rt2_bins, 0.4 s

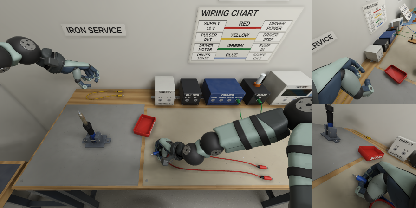R 397 -1 -3, -13 48 -87, 96 27 1, 1, tips 15 28 89, 16 47 91, 5 37 57, -9 33 51. L 542 233 260, -18 -40 -90, -90 43 -1, 11, tips 14 -23 91, 14 -56 92, 6 -37 62, -8 -34 55. Base. Head 0 45. Camera 135 1 569, 70 0 -71, 0 -100 0

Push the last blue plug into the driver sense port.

0 128 127 144 128 128 124 255 129 132 126 129 124 125 128 128 127 128 129 127 128 128 128 128 128 128 219 128 128 128 128 128 128 128 128 128 128 128 128 128 128 128 128 128
